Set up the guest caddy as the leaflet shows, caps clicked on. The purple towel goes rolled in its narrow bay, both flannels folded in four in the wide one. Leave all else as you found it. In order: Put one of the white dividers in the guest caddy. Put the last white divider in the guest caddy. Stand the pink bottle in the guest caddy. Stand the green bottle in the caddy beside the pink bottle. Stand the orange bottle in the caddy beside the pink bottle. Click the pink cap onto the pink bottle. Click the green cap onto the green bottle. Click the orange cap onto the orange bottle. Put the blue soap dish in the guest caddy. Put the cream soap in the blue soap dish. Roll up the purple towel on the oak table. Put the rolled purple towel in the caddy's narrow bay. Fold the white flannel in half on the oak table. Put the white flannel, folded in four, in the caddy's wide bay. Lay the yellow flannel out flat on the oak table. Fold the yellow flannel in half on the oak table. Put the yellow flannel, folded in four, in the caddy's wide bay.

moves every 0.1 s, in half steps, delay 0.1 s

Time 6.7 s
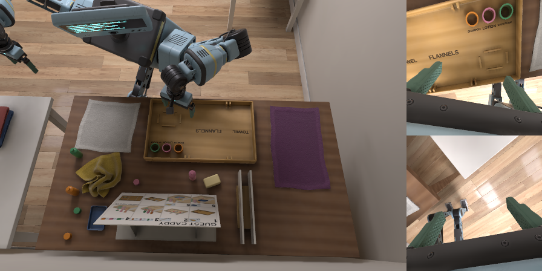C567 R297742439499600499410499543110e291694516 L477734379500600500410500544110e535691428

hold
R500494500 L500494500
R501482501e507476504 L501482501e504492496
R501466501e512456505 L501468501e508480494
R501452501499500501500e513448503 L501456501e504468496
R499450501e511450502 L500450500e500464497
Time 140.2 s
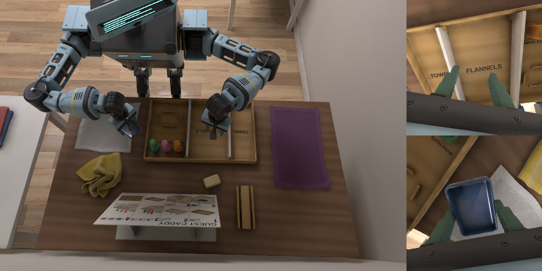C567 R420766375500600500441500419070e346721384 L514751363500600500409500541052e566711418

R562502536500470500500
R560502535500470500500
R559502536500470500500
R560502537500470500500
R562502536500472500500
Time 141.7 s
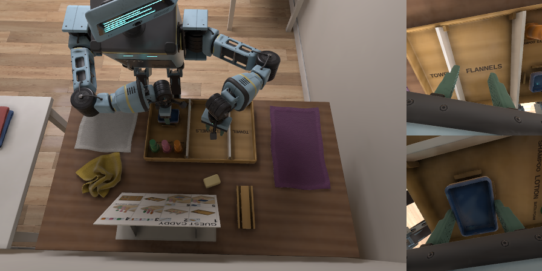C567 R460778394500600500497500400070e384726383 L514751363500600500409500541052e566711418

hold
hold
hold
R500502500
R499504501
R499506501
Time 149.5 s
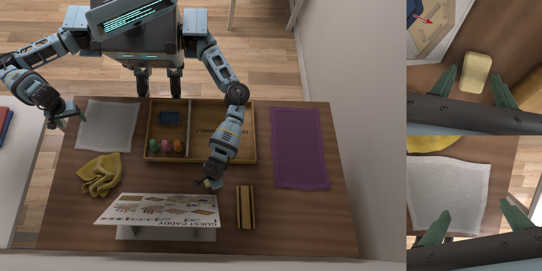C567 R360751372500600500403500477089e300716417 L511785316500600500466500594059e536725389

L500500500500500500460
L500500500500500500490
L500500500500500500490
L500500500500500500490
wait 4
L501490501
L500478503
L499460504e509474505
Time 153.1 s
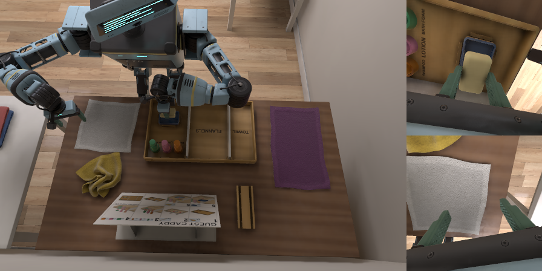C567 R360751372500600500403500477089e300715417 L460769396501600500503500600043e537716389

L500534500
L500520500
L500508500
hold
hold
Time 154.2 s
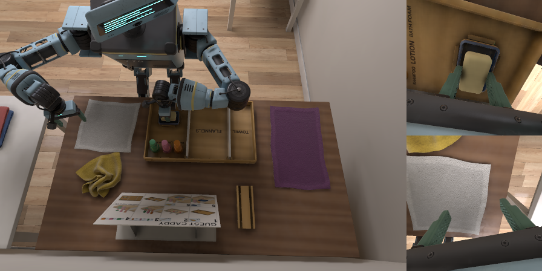C567 R360751372500600500403500477089e300716417 L460778396500600500503500600043e537722389

L500512500
L500510500
L499508501
L500506503
hold
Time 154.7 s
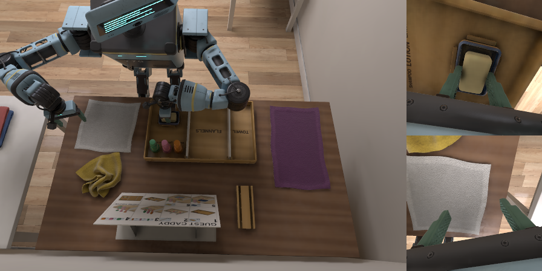C567 R360751372500600500403500477089e300716417 L460781396500600500503500600043e537724389

hold
hold
L501500499500500500515
hold
hold
hold
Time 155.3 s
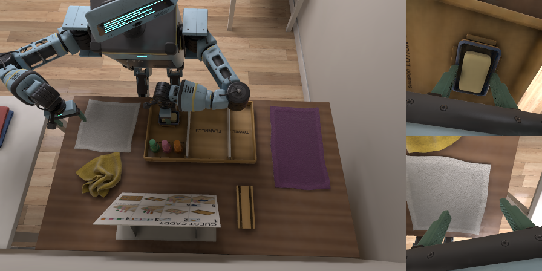C567 R360751372500600500403500477089e300716417 L460781396500600500503500600058e537724389

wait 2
R503500497500498500464 L499488501
R507500493500496500500 L499474501e494478498
R513500488500492500500 L500454500e499464499
R519500485500488500500 L499436499
R522500482500484500500 L499426499
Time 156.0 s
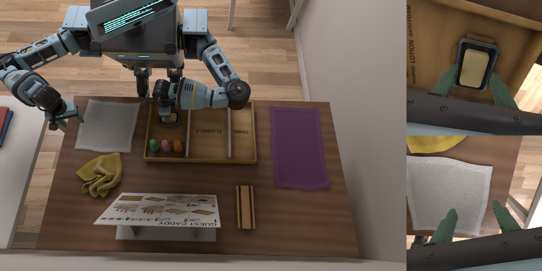C567 R361751371500600500404500473056e302715415 L460775396500600500503500600058e537720389

R524500479500484500500 L500426497500500500494
R537500474500480500500 L502434483500502500500
R553502470500474500500 L505446461500504500500
R566504468500470500500 L509468441501504501500
R570504466500470500500 L510490429500506500500
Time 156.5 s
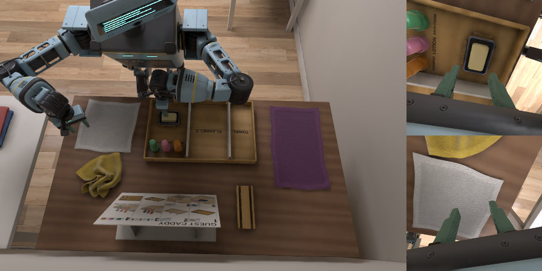C567 R373751363500600500412500453053e313716403 L460756390500600500505500600052e538710390

R573502466500470500500 L509498423500506500500e501498501
R576502466499470499500 L509498423500506500500
R576502466497470500500 L509496423500506500500
R575504467499468501500e567492461 L509498423500508500500
R573502466499470499500e569488465 L509498423499508499500
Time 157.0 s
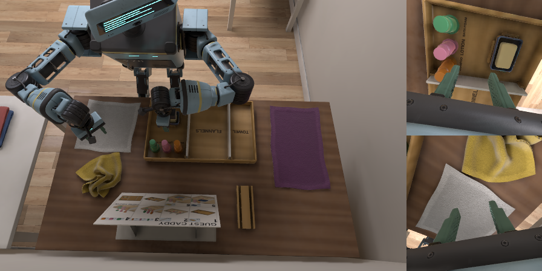C567 R394752354500600500429500429053e331715390 L463755369500600501511499599052e536710389

R574502464499470499500 L508498424499506499500
R576502466499470499500 L508498424499506501500
R575502467500470500500 L509498423499506501500
R575502467500470500500 L509496423497506500500
R573502466499470499500 L508496424499508499500
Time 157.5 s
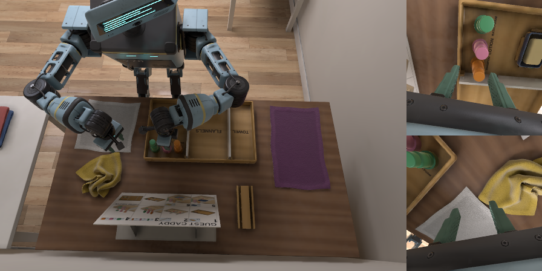C567 R415753345500600501453501412053e353714383 L466754347500600501517499599052e530711386

R572502467497470500500 L507498426500506500500e467494486
R568502469497472500500e576488493 L507498432499506501500e465490488
R550502477499480499500 L505496449
R530498484499488499500 L502496467497502500500
R512504495 L499502486
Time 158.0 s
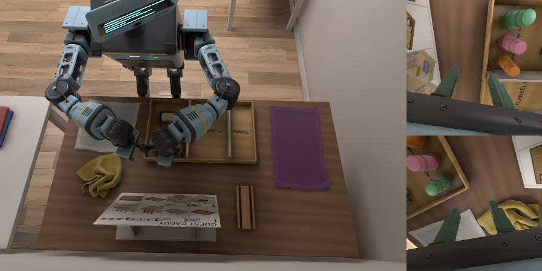C567 R431753338500600500474500403053e369712381 L468753331499600501522500597052e523710383

R504500498
hold
hold
hold
B501501500
B501504501
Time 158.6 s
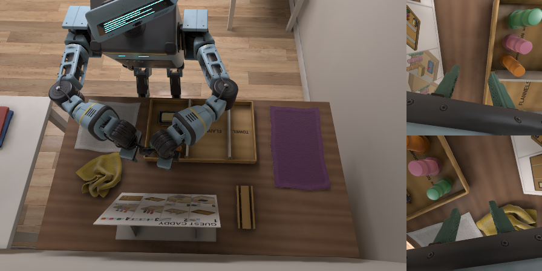C567 R433754337500600500477500403053e371712381 L467753329500600500523500597052e522710383

B502507502
B502509502
B503511502
B504514503
B504516504
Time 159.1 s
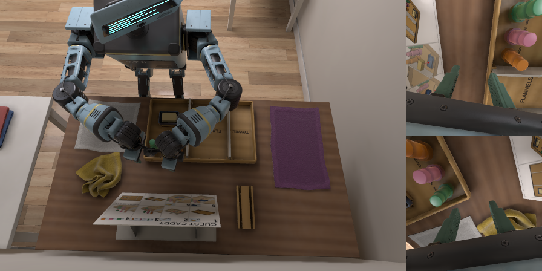C567 R438754336500600500477500403053e377712379 L473753328500600500522500598052e528710382

B504519504
B505521505
B506523505
B507525506
B507527506
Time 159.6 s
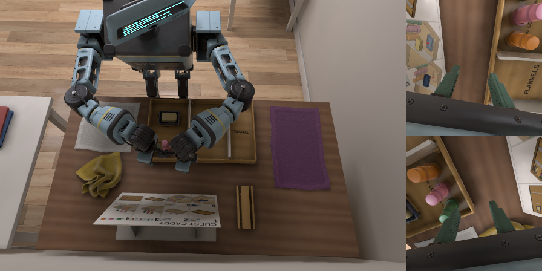C567 R452754333500600500479500402053e391712375 L487753325500600500520500598052e542710380

B507529506
B507530506
B508532507
B508534508
B509535508
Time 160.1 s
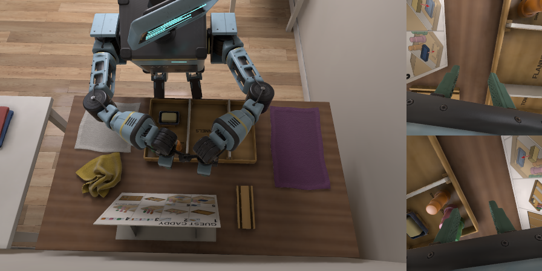C567 R473754329500600500482500402053e411712369 L508753322500600500518500598052e562710379

B509536508
B509537508
B509537508
L500500500 B510538509
B510539509
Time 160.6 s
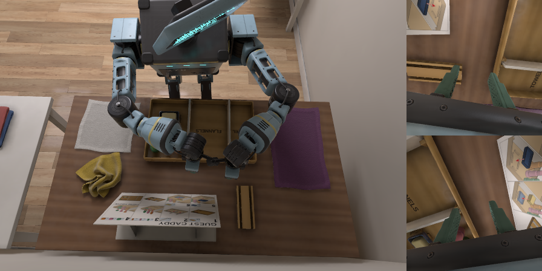C567 R498754325500600500485500401053e436712363 L533753320500600500515500599052e586710378

B510539509
B509539509
B509539509
B510539508
B510539508
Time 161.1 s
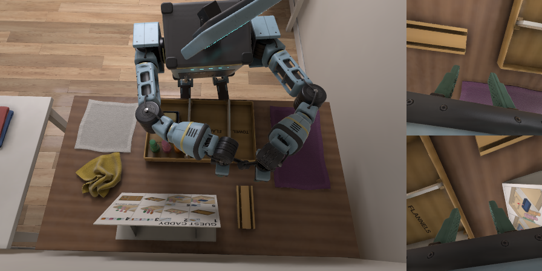C567 R525754321500600500488500401053e461712357 L561753317500600500511500599052e611710377

B509538509
B509537509
R499498501 B509537508
B509536508
B509534508
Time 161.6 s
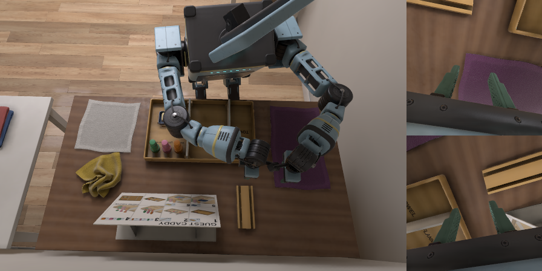C567 R549753319500600500491500400053e481712354 L584753316500600500508500600052e630710378

B509533507
B508532507
B507530507
B507528506
B507526506
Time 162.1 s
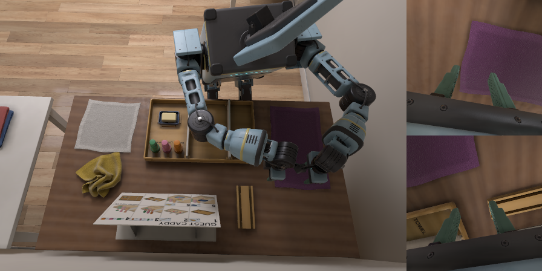C567 R573753318500600500494500400053e506712350 L609753316500600500505500600052e655710378

B506525505
B505523505
B505520505
B505517504
B504515503
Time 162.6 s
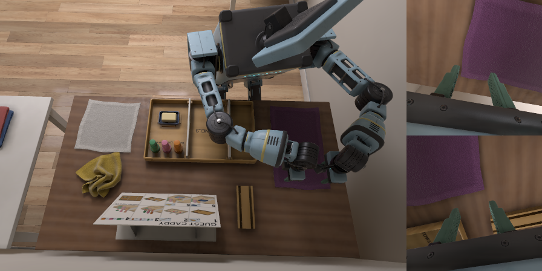C567 R589753317500600500496500400053e521712348 L625753316500600500503500600052e668710379

B503513503
B502511502
B502508502
B502505501
B501503501
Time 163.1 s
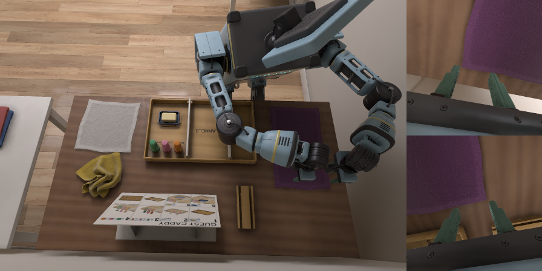C567 R596753317500600500497500400053e527712347 L632753316500600500502500600052e675710380

hold
hold
hold
hold
hold
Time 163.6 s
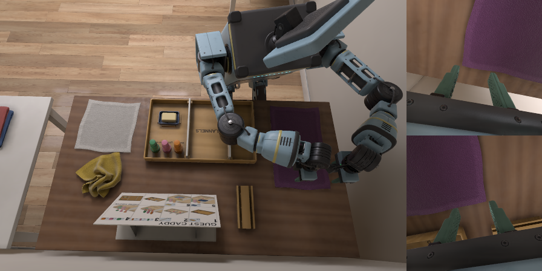C567 R597753317500600500497500400053e528712347 L633753316500600500502500600052e675710380

hold
R500510500500500500492 L500512500500500500492
R500524500 L500526500
R500546500 L500548497
R501564499 L498564496
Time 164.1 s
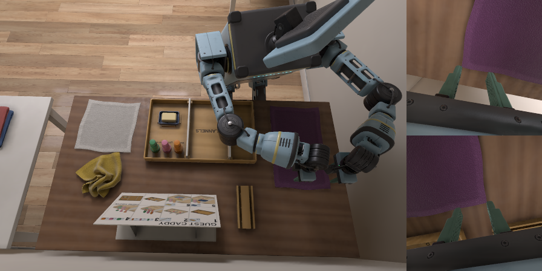C567 R597757317500600500497500400045e527713347 L633757316500600500502500600044e675711380

R501572499 L497574497
R501574499 L500578497
R500574500 L500580497e497532497
R500572500 L499576499500502500500
R500556500e501520501 L499558499
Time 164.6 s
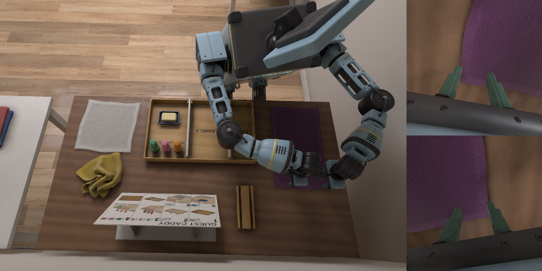C567 R597779316500600500497500400045e527726347 L632780315500600500503500600044e675723380

R501538501e501512501 L501538499
R501522501 L500524500
R500516500 L500516500
R499510499 L500510500
R500508500 L500506500
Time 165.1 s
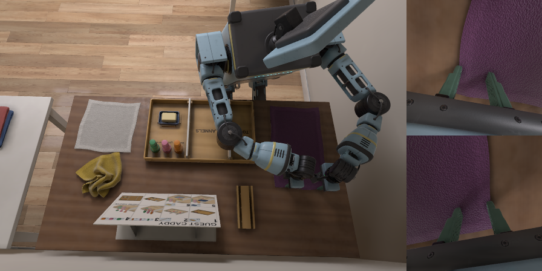C567 R597786316500600500497500400045e527729348 L632787315499600500503500600044e674726380

hold
L500502500
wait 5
R499500501
hold
hold
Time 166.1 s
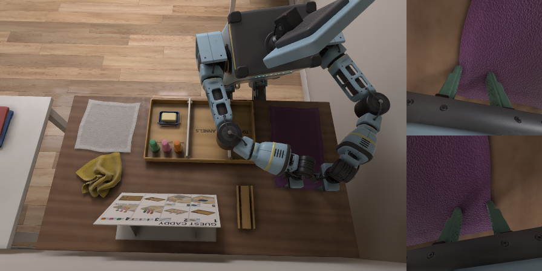C567 R597787317500600500497500400045e527729348 L632787315499600500503500600044e674726380

hold
R500502500 L500504500
R500504500
R500506500 L500506500
R500506500 L500508500
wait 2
R500504500500500500493 L500506500501500499493
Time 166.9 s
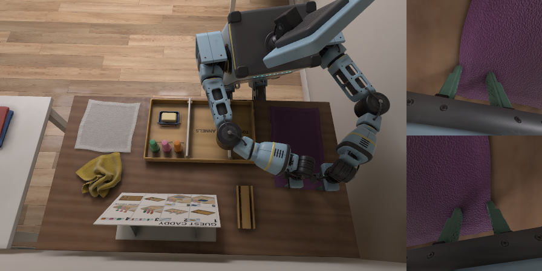C567 R597787317500600500497500400045e527730348 L632788315499600500503500600044e674727380

R500504500500500500490 L500506500501500499490
hold
R500504497500500500497 L500506500500500500497
hold
hold
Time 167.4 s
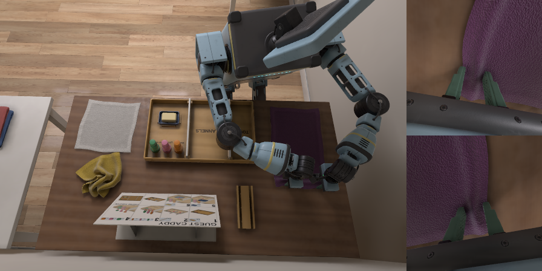C567 R597787317500600500497500400032e527730348 L632787315500600500503500600032e674726379

R499504499500500500497 L500506500500500500496
R499504499500500500497
hold
R500504500500500500493 L503506500500500500494
hold
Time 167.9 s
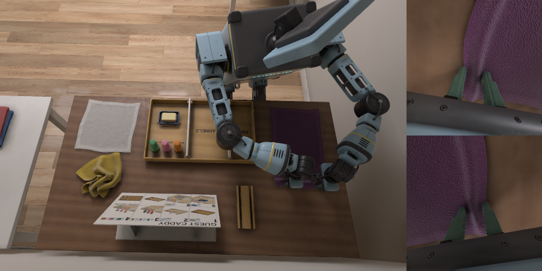C567 R597787317501600500497500400023e527730348 L632787315500600500503500600024e674726380

hold
hold
R499504499501500501496 L501506499500500500495
hold
hold
R501504499499500501494 L501506501501500499494
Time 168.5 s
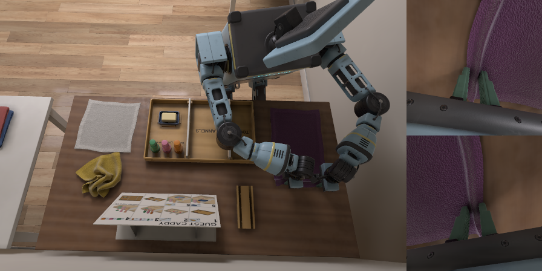C567 R597787317500600500497500400019e527730348 L632787315500600500503500600019e674727380

hold
R500504500500500500500
R499504499500500500493 L501506499500500500494
R499504499500500500494 L501506499500500500494
hold
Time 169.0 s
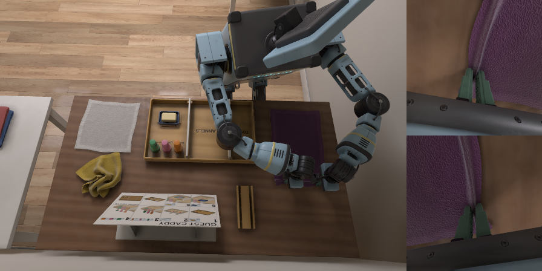C567 R597787317500600500497500400006e527730348 L632787315500600500503500600007e674727380

hold
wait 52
R500502500497500500500 L500502500494500500500
R500498500492500501500 L501500501490500499500
R500492503482500500500 L503494503483498501500
R500488506475500502500 L502486504475498502500
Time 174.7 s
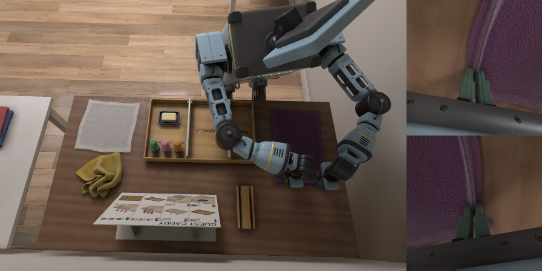C567 R597786317500600495497495400006e525729347 L632787315500600495503505600006e678726382

R499486507472500502500 L502484507470500500500
R499486507470500500500 L502486507469500499500
R499488507469500502500 L501490508469500499500
R499492507469500502500 L501492508470500500500
R499494510470500500500e499486499 L503494508470500500500
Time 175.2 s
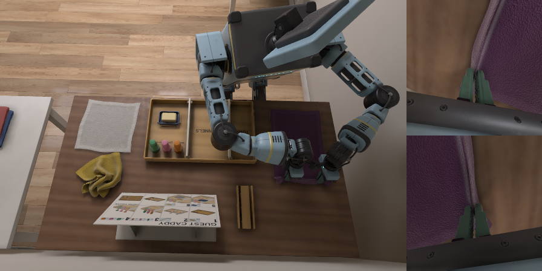C567 R597783319499594467497467406006e522726346 L632783318500594467503533594006e689726390

R499494510470500500500e499484499 L503494508469500502500
R499496510469500502500 L502496510467500501500
R499498510469500502500 L502498510469500499500e526508528
R498498511469500502500 L502498510469500499500
R499500513469500502500 L504500511470500500500
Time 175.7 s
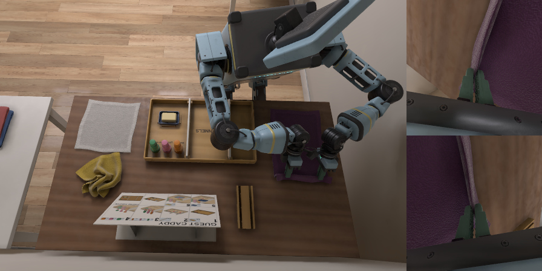C567 R597781321499580440498440420006e523724346 L632782320498580440502560580006e696729398

R499502513472500502500 L505504512470500500500
R498504514472500502500 L502504513469500499500
R498504514469500502500 L504506514470500500500
R500506516472500502500 L504508514473498500500
R499504513480502501500 L504506511479498500500
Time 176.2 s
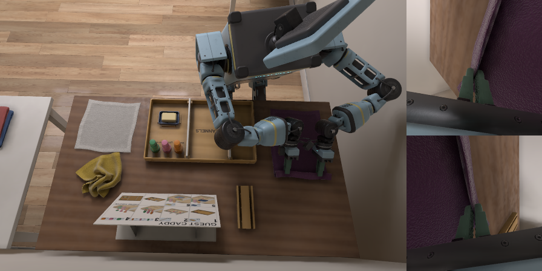C567 R597782325499562422498422438006e528725347 L632782324497562422502578562006e700736405

R499502507487502502500 L503504505486500498500
R499502501 L503502503493500499500
hold
R497502500500500500500
Re500494500
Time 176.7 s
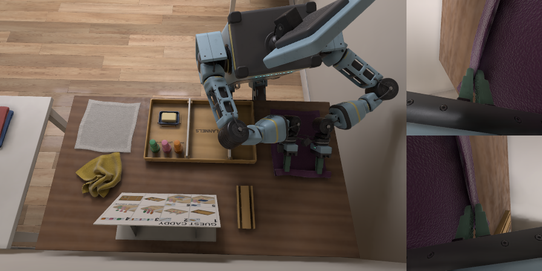C567 R598782327498553415498415447006e531727348 L632783326497553415501585553006e701740409

hold
R500500500
hold
R499500499
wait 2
R499498501499500501500 L503498500499498499500
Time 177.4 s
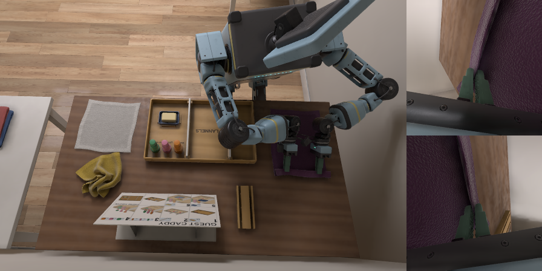C567 R598782327498553415498415447006e531726348 L632783326497553415501585553006e701739409

R497494503494500500500 L503494500496498499500
R499490504492500501500 L503492503490498499500
R499490507490502502500 L503492505490500499500
R499492510490502502500 L503494508490500499500
R499496510492500501500 L503496508493498499500
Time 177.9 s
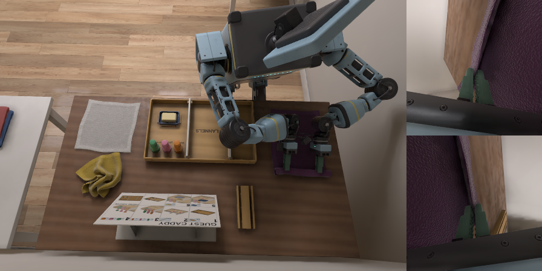C567 R598780328498547412498412453006e534726349 L632781327496547412501588547006e702741411

R499498507 L505500507496498499500
R499498504
L503502500
hold
hold
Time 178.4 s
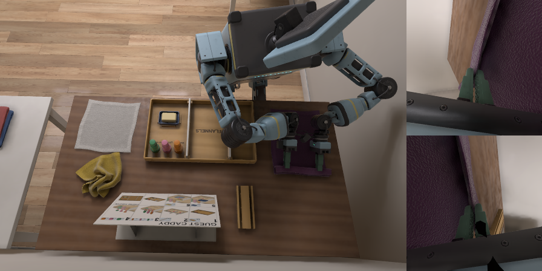C567 R598780330498544410499410456006e534726349 L632780328497544410501590544006e702742412

R499500499499502501519
hold
R500500500500500500500
hold
hold
hold
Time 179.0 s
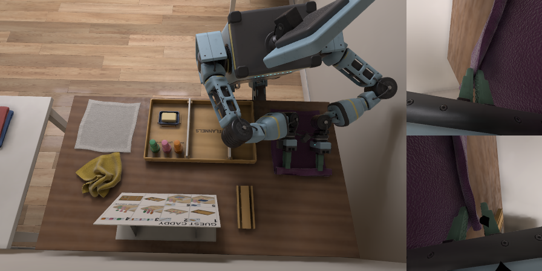C567 R597780330497544410499410456025e534726349 L632780328497544410501590544006e702742412

hold
R500498506503500500500
R499494513
R500488524508500499500
R502482531516500500500
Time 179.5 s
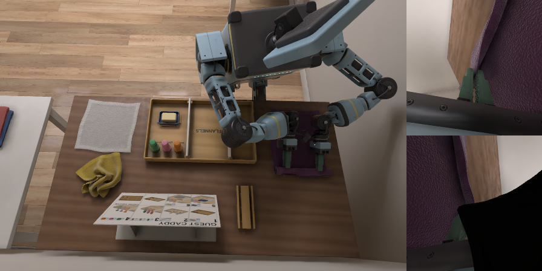C567 R597779332498546411499411454025e534726349 L632781328497544410501590544006e702742412

R500482524521500500500
R501484514527500500500e480486493
R502486504530500500500e475484492
R500488500531500498500
R500488497531502498500
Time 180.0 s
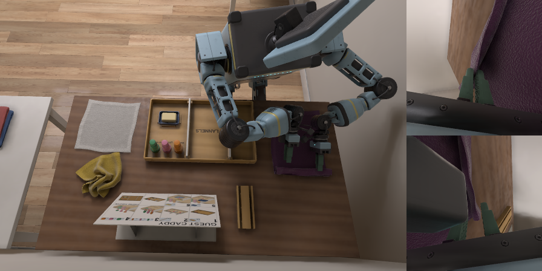C567 R598775336498563422499422437025e530723348 L632781328497544410501590544006e702742412

R501488496530502500526
R501492496530500500500
R501494493528500498500
R499494492528500498500
R499494489530500500500
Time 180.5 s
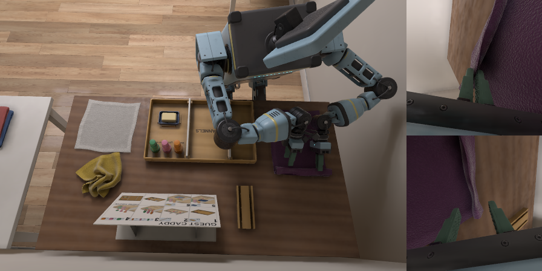C567 R598772335498584446497446416051e523723346 L632780328497544410501590544006e702742412

R501496487530500500500
R499498486530500500500
R499498486528500498500
R501498487528500498500
R501498487530500500500e500498500
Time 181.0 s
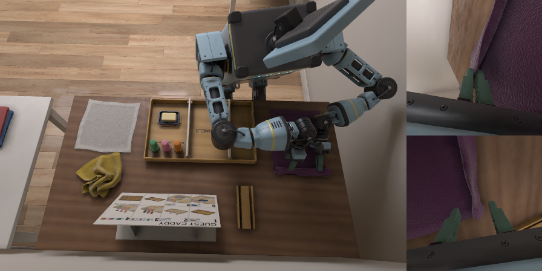C567 R597771331499595470497470405051e521724346 L632781328497544410501590544006e702742412

R501498487527500500500
R501496490520500499500
R500498494511502499500
R500500497506502500500
R500500500
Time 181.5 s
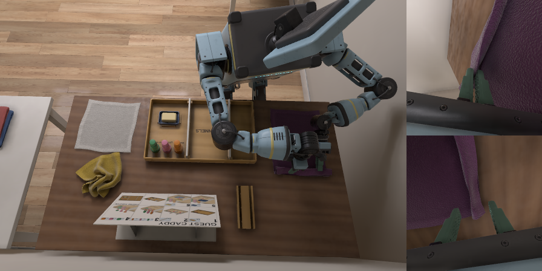C567 R597770329500600491497491400051e522724346 L632781328497544410501590544006e702742412

hold
hold
R499504499503500500500
R499512499508500499500
R501522499514500499500
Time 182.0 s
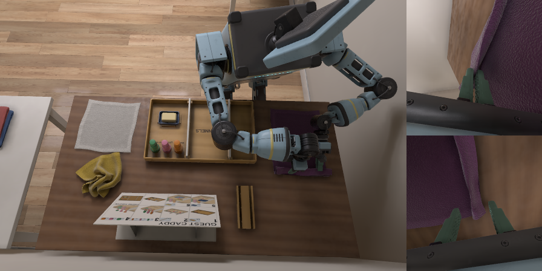C567 R597772329500600495497495400051e522725346 L632780328497544410501590544006e702742412

R501530499520500499500
R501536499524500500500
R500536497521500500500
R500534497514500499500
R500528497506500500500
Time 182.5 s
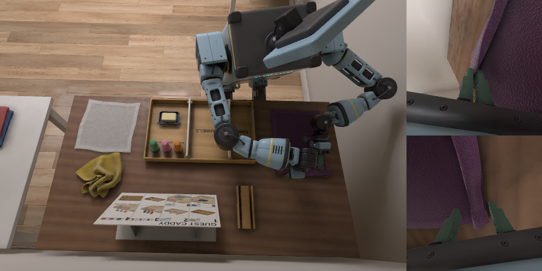C567 R597780328500599512497512401051e525730347 L632781328497544410501590544006e702742412

R500524500
R500522500
R501518499
R500512497
hold
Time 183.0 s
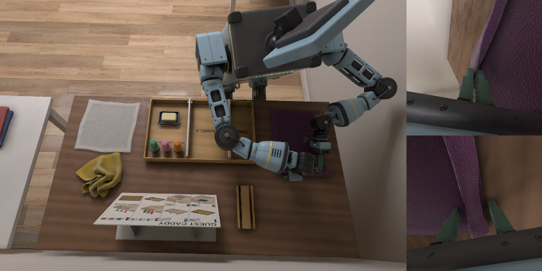C567 R597786328500599514497514401051e526734348 L632781328497544410501590544006e702742412

R500502500
hold
hold
R500500500500500500494
hold
hold
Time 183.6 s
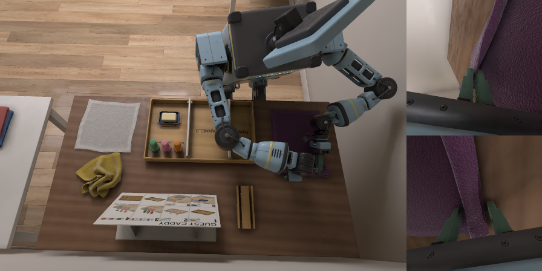C567 R597787328500599514497514401045e526734348 L632781328497544410501590544006e702742412

hold
R500500500500500500494
hold
R500500500500500500495
hold
